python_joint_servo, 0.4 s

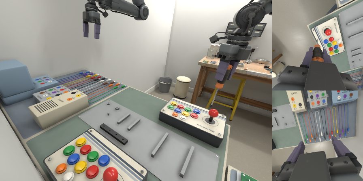R joints -31 -6 8 136 9 -95 -19, 275 -290 325, 17 0 -99, 0 -100 0, 94. L joints -46 42 16 118 -67 -46 136, 166 406 226, 2 0 -100, 82 -58 2, 33. Torso joints 756. Base. Camera 753 401 400, -71 -52 -48, -60 80 4
right.servo_j([-0.545, -0.111, 0.145, 2.379, 0.153, -1.659, -0.336])
right.gripper.move(0.094)
left.servo_j([-0.799, 0.729, 0.278, 2.061, -1.174, -0.803, 2.373])
left.gripper.move(0.033)
torso.move(0.756)
base.move(0.000, 0.000, 0.000)

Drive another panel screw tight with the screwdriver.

right.servo_j([-0.546, -0.109, 0.143, 2.379, 0.152, -1.658, -0.333])
left.servo_j([-0.815, 0.705, 0.401, 1.945, -1.169, -0.735, 2.487])
left.gripper.move(0.023)
